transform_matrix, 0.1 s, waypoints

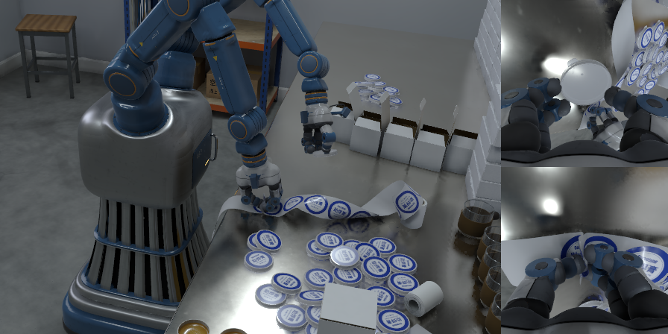R 435 -315 15, 26 1 -97, 97 3 26, 0, tips 0 -10 108, 15 8 111, -15 8 111. L 545 -153 109, 25 -43 -87, 43 -75 50, 46, tips 0 36 108, 16 -36 110, -16 -29 108. Camera 639 -1519 803, -17 85 -49, 97 23 6
right matrix: -0.033 0.966 0.255 0.435 0.999 0.032 0.011 -0.315 0.002 0.255 -0.967 0.015; gripper: 0.000; thumb: 0.000 -0.010 0.108; index: 0.015 0.008 0.111; middle: -0.015 0.008 0.111
left matrix: 0.867 0.430 0.252 0.545 0.498 -0.751 -0.433 -0.153 0.003 0.501 -0.865 0.109; gripper: 0.046; thumb: 0.000 0.036 0.108; index: 0.016 -0.036 0.110; middle: -0.016 -0.029 0.108

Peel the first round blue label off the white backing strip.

right matrix: -0.022 0.968 0.249 0.435 1.000 0.021 0.007 -0.315 0.001 0.249 -0.969 0.014; gripper: 0.001; thumb: 0.000 -0.008 0.106; index: 0.015 0.006 0.111; middle: -0.015 0.007 0.110
left matrix: 0.868 0.427 0.252 0.544 0.496 -0.753 -0.432 -0.153 0.005 0.500 -0.866 0.109; gripper: 0.031; thumb: 0.000 0.029 0.105; index: 0.013 -0.029 0.109; middle: -0.011 -0.025 0.107
